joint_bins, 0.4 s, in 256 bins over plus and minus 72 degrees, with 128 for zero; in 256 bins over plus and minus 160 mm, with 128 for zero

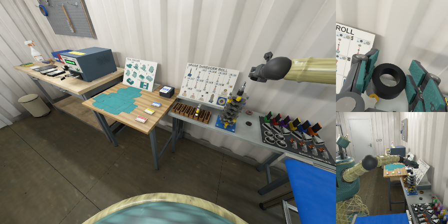R joints 151 57 32 116 46 58 92, 823 -444 366, 86 -32 -40, -35 -94 -1, 58. Torso joints 557. Base. Camera 135 8 615, 76 8 -64, 11 -99 0

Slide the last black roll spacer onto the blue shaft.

125 116 133 132 134 147 144 109 128 128 128 128
